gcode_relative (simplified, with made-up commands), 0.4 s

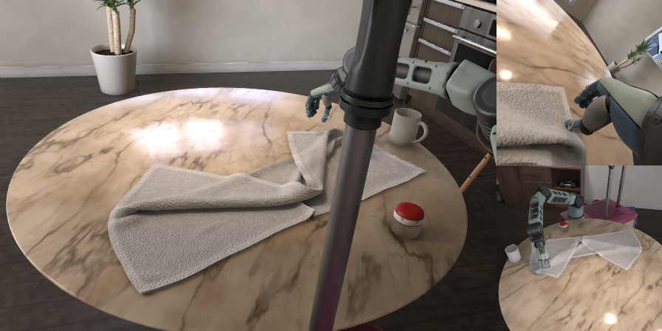R 861 554 813, 0 1 -100, 16 99 1, 32, tips 13 17 104, 17 62 105, 4 62 105, -10 62 102, -23 64 92. Camera -310 122 1337, 75 43 -50, 52 -85 5

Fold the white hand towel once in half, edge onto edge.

G91 G1 X-18.3 Y28.5 Z-8.7 A-0.1 B0.0 C15.9 S32.9
M100 (index) 0.0 -1.2 0.0
